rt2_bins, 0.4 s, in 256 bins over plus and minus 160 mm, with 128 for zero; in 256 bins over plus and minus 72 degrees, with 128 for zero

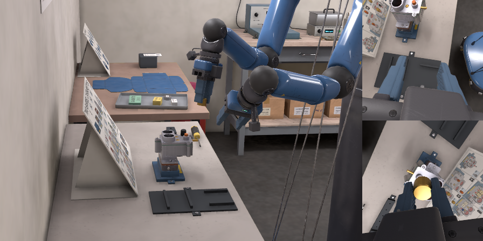R 538 -42 269, 21 8 -97, 89 40 23, 27. L 560 165 255, 0 -71 -71, -93 26 -26, 50. Base. Camera 1401 1511 746, -43 -85 -30, -89 45 2

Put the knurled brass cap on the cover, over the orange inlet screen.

0 147 109 102 116 135 191 254 128 128 128 128 128 128 119 128 128 128
